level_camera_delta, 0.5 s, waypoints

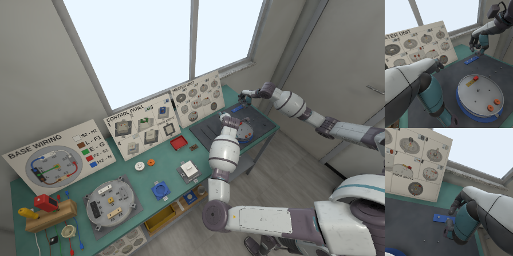R 410 938 997, -18 98 -7, -33 0 94, 5, tips 24 40 133, 26 77 136, 9 54 93. L 278 910 748, 34 93 13, 35 0 -94, 119, tips 21 42 132, 30 -157 133, 6 -157 134. Base. Camera 1034, 3 78 63, 100 -3 0

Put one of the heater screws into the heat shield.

R465549519508489481500t500500500i500500500m500500500 L418496467519447473499t500500500i500501500m500500500 B500500500
